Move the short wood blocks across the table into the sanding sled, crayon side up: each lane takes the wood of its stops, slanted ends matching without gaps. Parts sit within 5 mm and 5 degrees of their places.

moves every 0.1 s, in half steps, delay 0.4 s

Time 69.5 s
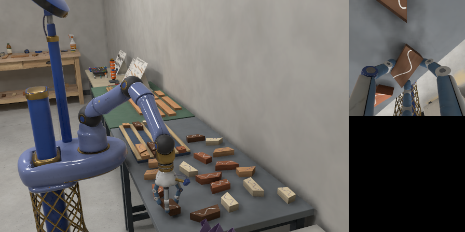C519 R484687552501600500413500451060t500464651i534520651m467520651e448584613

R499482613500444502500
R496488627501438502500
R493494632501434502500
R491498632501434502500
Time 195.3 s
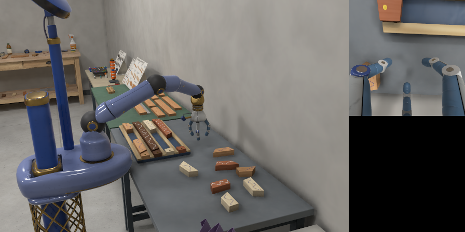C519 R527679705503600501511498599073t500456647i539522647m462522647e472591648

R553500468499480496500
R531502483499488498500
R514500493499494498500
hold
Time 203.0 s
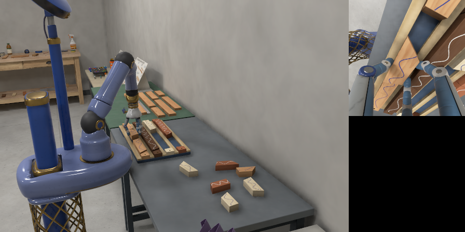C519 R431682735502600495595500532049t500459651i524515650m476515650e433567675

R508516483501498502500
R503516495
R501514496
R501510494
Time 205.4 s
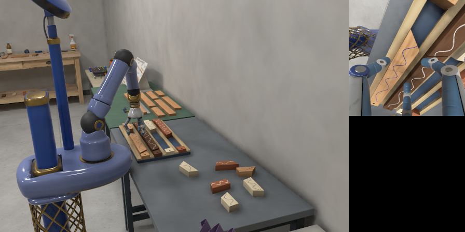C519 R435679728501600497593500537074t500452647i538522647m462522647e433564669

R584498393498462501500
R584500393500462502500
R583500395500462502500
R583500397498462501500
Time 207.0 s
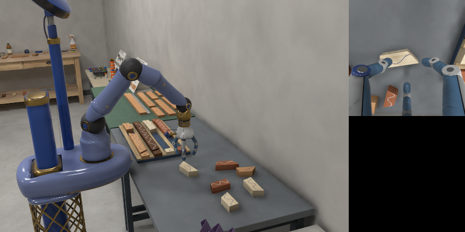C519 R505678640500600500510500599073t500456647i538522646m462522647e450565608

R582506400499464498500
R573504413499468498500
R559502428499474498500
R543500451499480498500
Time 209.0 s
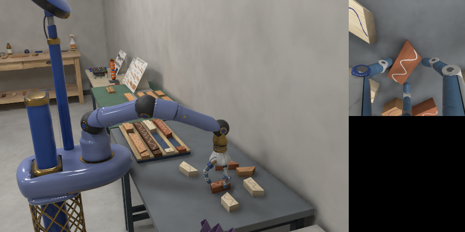C519 R540692598500600500456500590073t500456647i538522646m462522647e465599587

Rt500507500i496498501m505497500
Rt500503501i498499501m502499501
Rt500503501i498499501m502499501
Rt500503501i498499501m502499501
Rt500503501
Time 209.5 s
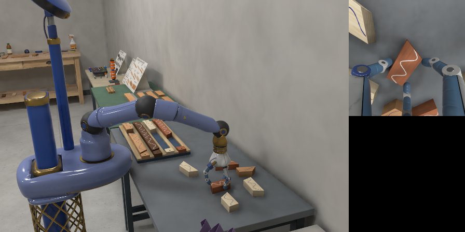C519 R540692598500600500456500590072t500456647i538522646m462522647e465600587

Rt500503501i498499501m502499501
Rt500503501i498499501m502498501
Rt500504501i498498501m502498501
Ri498498501m502498501
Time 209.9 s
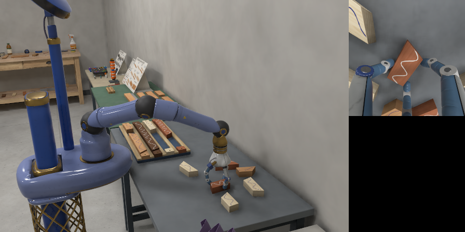C519 R540692598500600500456500590064t500461648i536521648m465520648e465600587

Rt500504501i498498501
Rt500505501m502497501
Rt500505500i498498501m503497500
R500498500i498497501
R500488500t500505499m502497500
R500476500
R500456500
R499442504
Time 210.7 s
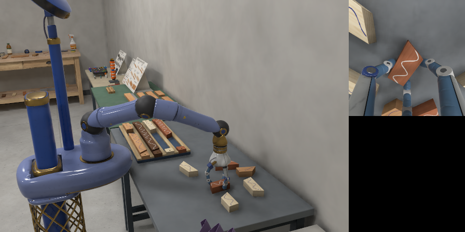C519 R540692598500600500456500590060t500463651i533520650m467520651e465599587

R495438513500506500500
R490442526500512500500
R478454550500522500500
R468470574500534500500
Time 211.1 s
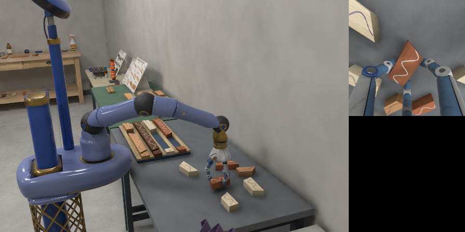C519 R540685598500600500456500590060t500463651i533520651m467520651e464597587

R460482595500544502500
R456488607500548502500e490456541
R454494612502550500500
R452496614502550500500
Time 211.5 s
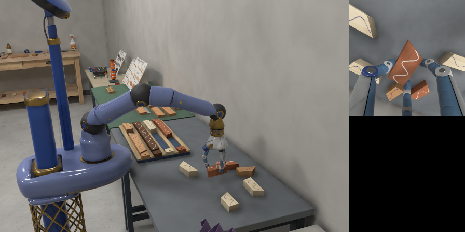C519 R537674606501600500468500595060t500463651i533520651m467520651e461588590

R452498614500550500500
R454500614500550500500
R454502614502550500500
R452504614502552500500
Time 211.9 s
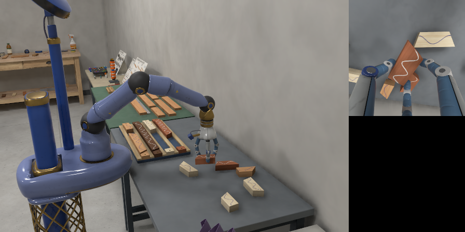C519 R527673629500600500503500600060t500463651i533520651m467520651e458577599

R452506612502552500500
R452506614502550500500e499494564
R452508612500550500500e500498566
R453508610500550500500
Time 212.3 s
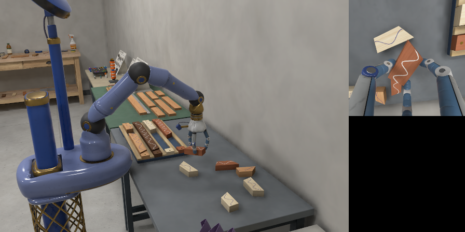C519 R517673653500600500540500592060t500463651i533520651m467520651e457570613

R452508614502552500500
R455506610502550500500
R458504597500544500500
R466502580500536498500
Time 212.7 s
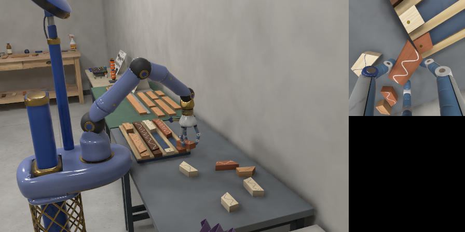C519 R508675674500600499568500574060t500463651i533520651m467520651e457568628

R476500556502526499500
R486500534502514500500
R492510515500506500500
R497520503
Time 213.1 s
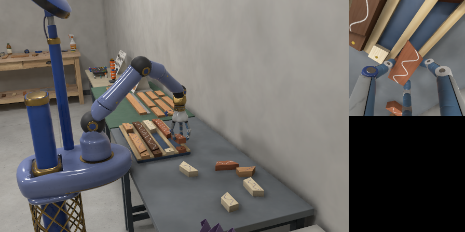C519 R497676699500600499591501542060t500463651i533520651m467520651e456569644

R500526500
R502526499502500500500
R500516498
hold
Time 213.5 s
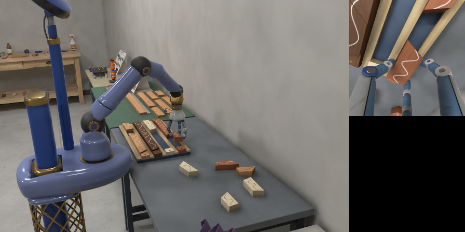C519 R494678706500600499595500532060t500463651i533520651m467520651e455570651

hold
hold
R505506489502500499500
R507512479505500497500
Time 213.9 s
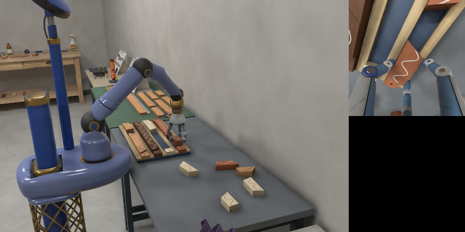C519 R494682706500600500595500532060t500463651i533520651m467520651e457572651

R506514485e510504484
R501516494e512508493
R501514496e506508499
R501510494e504504499
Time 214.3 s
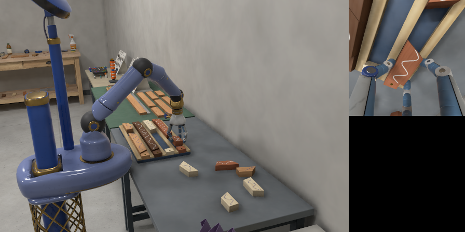C519 R495683704501600501595499532060t500463651i533520651m467520651e457572651

R501506494e502504499
R500506498e502502500
R500504498e501502502
hold
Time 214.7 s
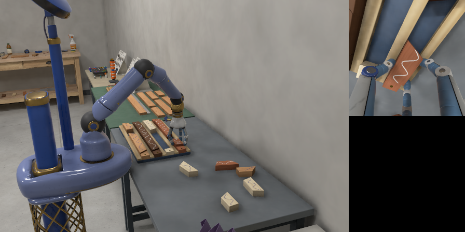C519 R495686703501600502595498532060t500463651i533520651m467520651e458573649

hold
Rt500503500i499498500m501498500
Rt500501500i500499500m500499500
Rt500499500i501500500m499500500
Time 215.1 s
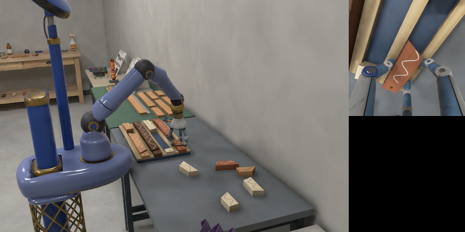C519 R496687702501600502595498532060t500463651i533520651m468520651e459573649

R500498500i501501500m498501500
R502492500t500498499i502501499
R502484500t500498499i502501499m497501499
R502476500t500496499i503501499m497501499
R502470499t500497498i502501498m497501498
R511470490500508502500t500496497i504502497m495502497
R520470478500520502500t500496497
R539476456500538500500t500498498i502501498m498500498
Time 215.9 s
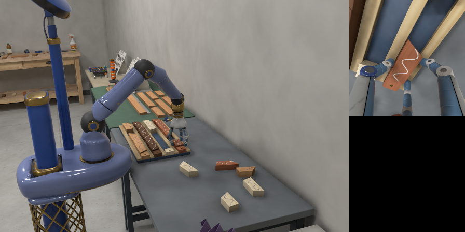C519 R496686702501600502595498532063t500461651i535521651m466521651e458573649

R559484434500554500500
R576490418500568502500
R586494410500576502500t500501500i499499500
R589498404500580502500
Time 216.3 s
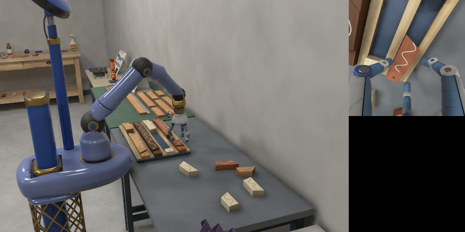C519 R498679700501600502597499526073t500456648i538522648m462523648e456570646

R590502400500582500500
R590508402498582500500e533534475
R587512404498582500500
R590514402498582500500
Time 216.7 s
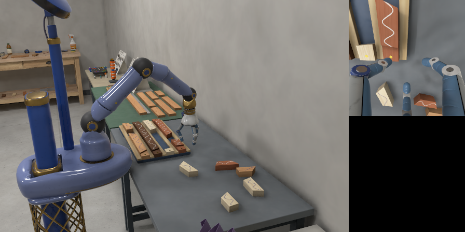C519 R513677684500600502598500478073t500455647i539523647m461522647e458571641

R587512406498578500500
R578510418499570498500
R564506433499558498500
R542502453499540498500
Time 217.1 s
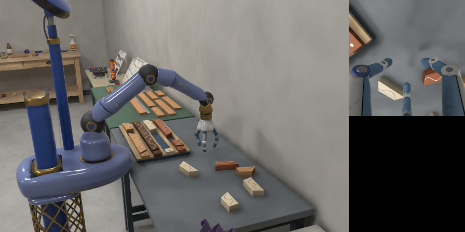C519 R533678663499600501567501425072t500456647i538522647m461522647e466578636

R526502471499524498500
R512502486
R505500497498502500500
hold
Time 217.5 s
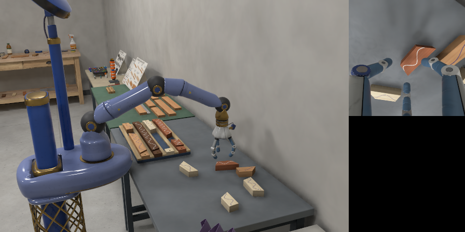C519 R548680646499600501525501403072t500456647i538522647m461522647e474591633

hold
R498522500500500498500
R498544500502500499500
R500550500
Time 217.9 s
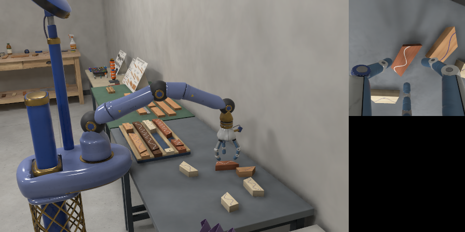C519 R553681641500600500509500400072t500456647i538522647m461522647e476595632

R500540500
R500528502
R500516500
R500508500
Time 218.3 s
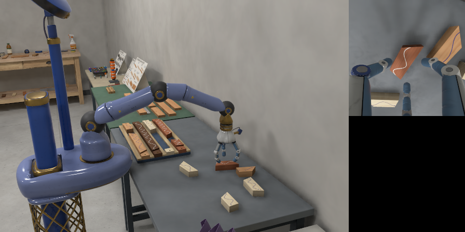C519 R553685641500600500509500400072t500456647i538522647m461522647e476596632

hold
hold
hold
Rt500503501i497499501m503499501
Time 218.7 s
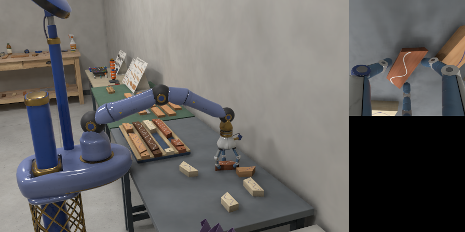C519 R553692641500600501509501400072t500456647i538522647m461522647e478600632

Ri498499501
Rt500503501i498499501
Rt500503501i498498501m502498501
Rt500503501m502498501
Rt500503501i498499501m502498501
Rt500503501i497499501m502499501
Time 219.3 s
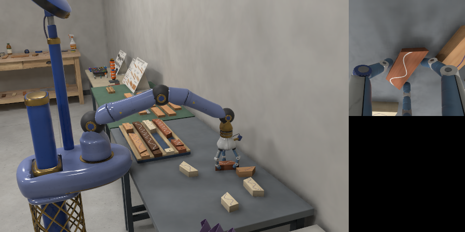C519 R553693641500600501509501400068t500458647i536521648m463521648e478600632

Rt500504501m503499501
Rt500504501i497498501
Rt500504501
Rt500505501i498497501m502498501
Rt500506500i497496500m502497501
R500498498i498496500
R500488498
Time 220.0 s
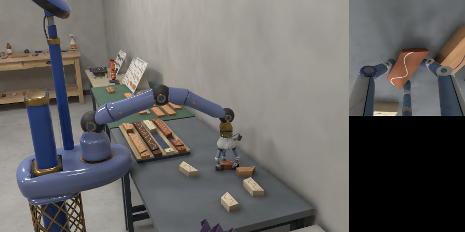C519 R553692641500600501509501400060t500462650i533520650m467520650e478600632

R500476500
R498456501
R498442501
R491436510500494500500
R482442522500486500500
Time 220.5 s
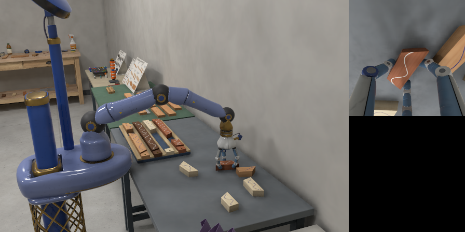C519 R553691641500600501509501400059t500463651i532519651m468520651e477599632

R466456545500472500500e473450508
R449470568500460500500e469446511
R436480585498448500500
R427488598498440501500
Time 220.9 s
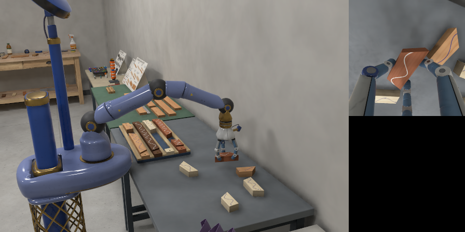C519 R552679642501600501512501401059t500463651i532519651m468520651e475593632

R424494601500438502500
R423498599500440502500
R422500600500440502500
R424502601500440502500
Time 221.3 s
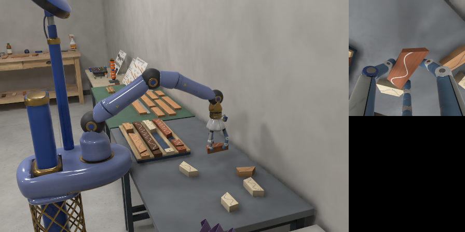C519 R542674655501600500538500407059t500463651i532519651m468520651e468581635

R425504599500438502500
R423506599501438502500
R422508600501440502500e491500531
R424510601500440502500e494506534
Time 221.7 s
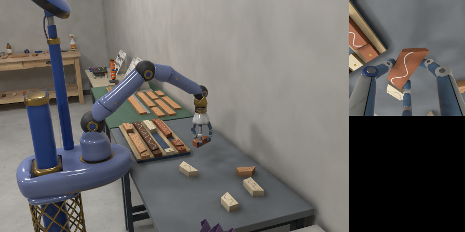C519 R523673679501600500579499438059t500463651i532519651m468520651e461574642

R425510599500440502500
R425508597500440502500
R434506587501446502500
R446502571502458500500
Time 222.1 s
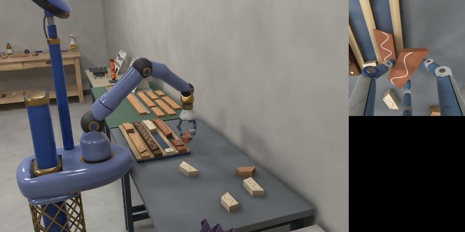C519 R509674698501600500597499474059t500463651i532519651m468520651e457572650

R461502550500470500500
R476500529500482500500
R490500514502492500500
hold
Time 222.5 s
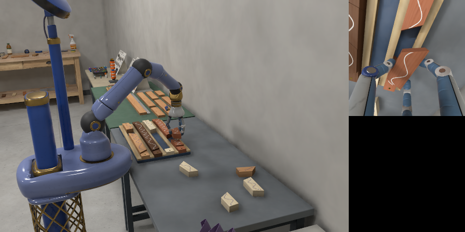C519 R492676720500600500598500521059t500463651i532519651m468520651e455574659

hold
R500498498
hold
hold
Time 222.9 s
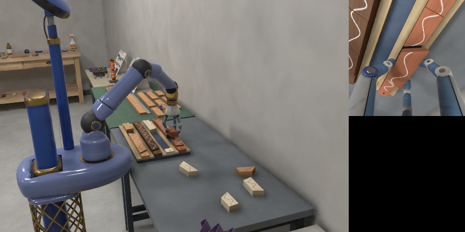C519 R487677726500600500594500533059t500463651i532519651m468520651e454575663

R504506501
R506514501
R504520501
R500524500
R498522500
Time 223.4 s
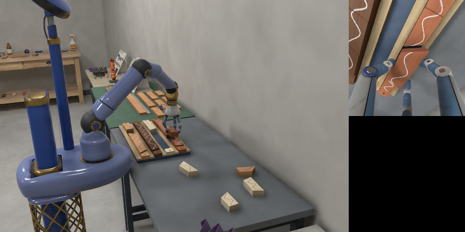C519 R487677726500600500595500533059t500463651i532519651m468520651e454575663

R498518500
R496512499
R496508499
hold
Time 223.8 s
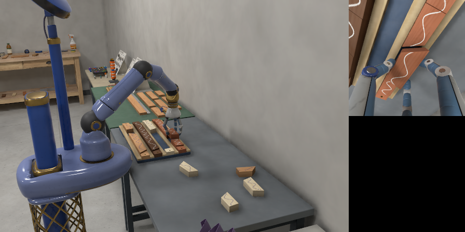C519 R488681726500600500595500532059t500463651i532519651m468520651e456577664

hold
hold
hold
R498502500
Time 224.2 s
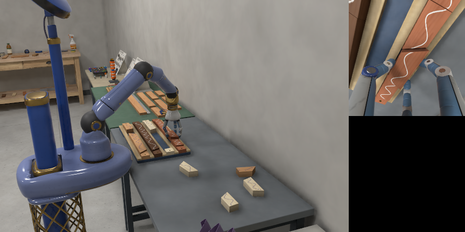C519 R488684726500600500595500532059t500463651i532519651m468520651e456578664

R498508500
R500514500
R500514500
R500512500
R500508498
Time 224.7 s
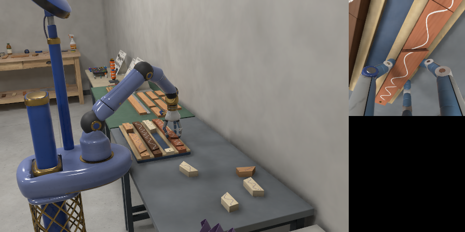C519 R487684726500600500595500532059t500463651i532519651m468520651e456578664

hold
hold
R500500500
Rt500504500i499497500m501498500
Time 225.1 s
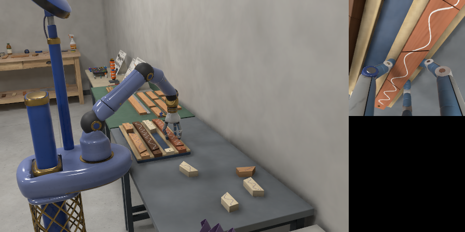C519 R487688726500600500595500532059t500463651i532519651m468520651e457580665

Rt500501500i500499500m500499500
Rt500499500i501500500m499500500
Ri501501500m499501500
R502498500t500498499i502501499m498501499
R502492500t500498499i503501499m497501499
R502484500t500496498i503502499m497501499
R502474500t500497497i503501498m497501498
R502470499t500496497i505502497m496502497
R509470490t500496498i505502498m496502498e500488482
R522470477t500498498i502501498m497501498
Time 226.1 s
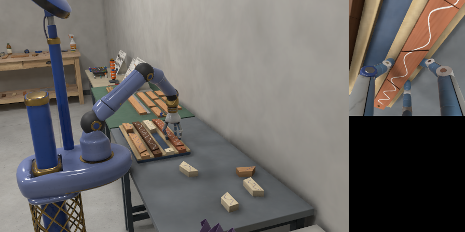C519 R488687726500600500595500532063t500460651i534520650m466521650e457580665

R542476455t500500499i500500499m499500499
R561484437
R578490418t500501500
R589494406i499500500
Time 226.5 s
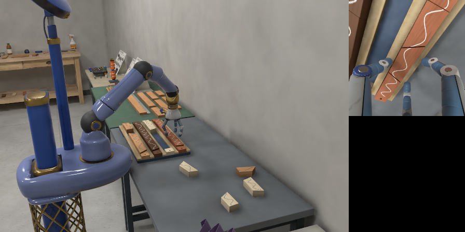C519 R488682726500600500595500533071t500456648i538522648m463522648e456577663

R591498403500502500500
R592500401e532520446
R591502403e533526448
R594506401e534532455
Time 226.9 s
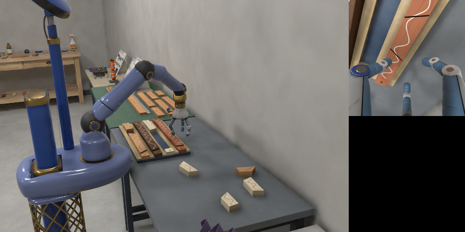C519 R501677713500600500595500533073t500455647i539522647m461523647e459576654

R591510403e534538461
R591512403498502500500e534548463
R592510401
R591510405
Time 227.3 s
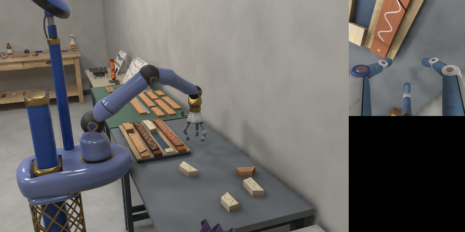C519 R518677694500600501595500532073t500456647i538522647m461522647e466580643

R580508417
R564506431
R545502451
R527502472
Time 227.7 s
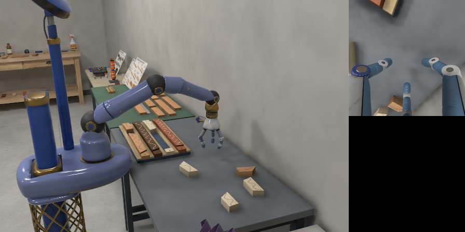C519 R541679671499600500595501531073t500456647i538522647m461522647e473590635

R513500489
hold
hold
hold
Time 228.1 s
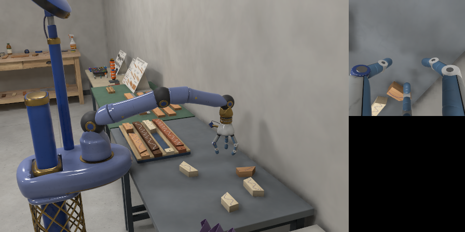C519 R554681656499600500595501531073t500456647i538522647m461522647e479603632

B500498500
B500492500
B500482500
B500472500
